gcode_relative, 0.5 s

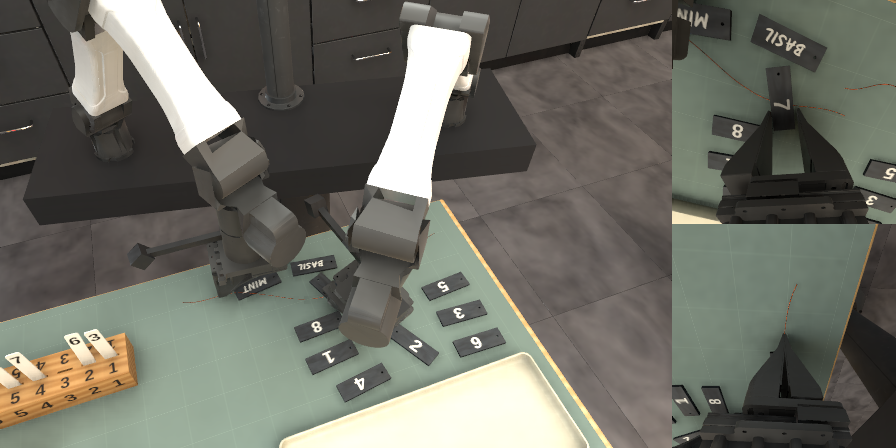R 360 -125 12, 1 -3 -100, -99 -15 0, 0. L 392 46 13, -19 -12 -97, -55 83 0, 29. Camera 812 -21 666, -65 10 -76, 15 99 0

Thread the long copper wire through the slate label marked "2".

T2 G91 G1 X-2.3 Y1.4 Z4.9 A0.5 B0.9 C0.6 S14.0
